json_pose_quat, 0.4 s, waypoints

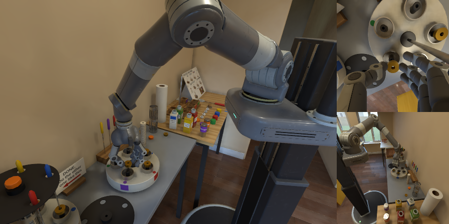R 553 43 139, -1 -1 -100, -83 -56 2, 25, tips 0 -24 176, 30 32 178, 0 24 179, -30 31 178. Base. Camera 369 643 677, 3 -90 -44, -100 -6 5
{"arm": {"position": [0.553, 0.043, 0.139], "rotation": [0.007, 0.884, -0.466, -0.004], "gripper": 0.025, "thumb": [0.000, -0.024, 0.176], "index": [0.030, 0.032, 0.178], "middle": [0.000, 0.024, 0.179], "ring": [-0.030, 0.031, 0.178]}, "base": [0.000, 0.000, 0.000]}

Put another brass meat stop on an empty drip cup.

{"arm": {"position": [0.556, 0.044, 0.124], "rotation": [0.002, 0.885, -0.466, -0.001], "gripper": 0.011, "thumb": [0.000, -0.018, 0.174], "middle": [0.000, 0.013, 0.176]}}
